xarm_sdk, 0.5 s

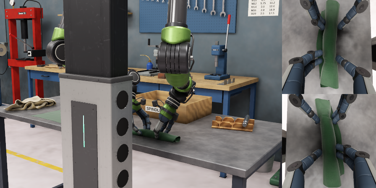R 224 -53 29, 19 42 -89, 98 0 21, 35, tips 0 -26 145, 12 25 147, -12 25 147. L 224 43 29, 19 -42 -89, -98 0 -21, 33, tips 0 26 146, 12 -25 147, -12 -24 147. Base. Camera -1011 -862 458, 79 59 -17, 60 -80 0
right.set_servo_cartesian([224.4, -52.6, 29.3, 167.0, -24.2, 95.3])
right.set_gripper_position(233)
right.move_thumb(0.0, -26.5, 145.5)
right.move_index(11.5, 25.2, 146.5)
right.move_middle(-11.5, 25.2, 146.8)
left.set_servo_cartesian([223.9, 43.1, 29.3, -166.9, -24.6, -95.6])
left.set_gripper_position(225)
left.move_thumb(0.0, 25.9, 145.6)
left.move_index(11.5, -24.5, 146.6)
left.move_middle(-11.5, -24.4, 146.8)
base.move(0.0, 0.0, 0.0)

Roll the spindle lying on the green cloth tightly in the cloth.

right.set_servo_cartesian([223.2, -51.6, 43.6, 157.2, -23.0, 99.2])
right.set_gripper_position(252)
right.move_thumb(0.0, -27.3, 145.5)
right.move_index(11.5, 27.1, 146.5)
right.move_middle(-11.5, 27.2, 146.8)
left.set_servo_cartesian([222.5, 42.4, 43.8, -157.1, -23.4, -99.6])
left.set_gripper_position(251)
left.move_thumb(0.0, 28.1, 145.2)
left.move_index(11.5, -26.8, 146.7)
left.move_middle(-11.5, -26.7, 146.9)
base.move(0.1, 0.0, 0.0)
